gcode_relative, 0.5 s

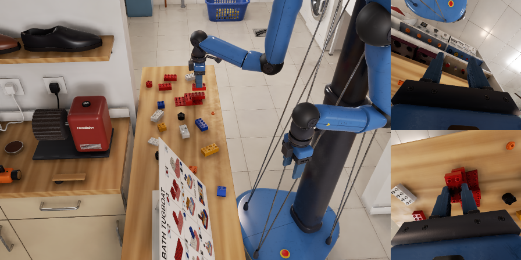R 320 -451 82, 0 -1 -100, 25 97 -1, 25. L 235 215 157, 0 0 -100, 0 100 0, 49. Base. Camera 791 863 1034, -24 -71 -67, -94 33 0

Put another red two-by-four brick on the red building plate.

T1 G91 G1 X10.4 Y36.5 Z-15.0 A0.3 B0.0 C2.3 S0.0
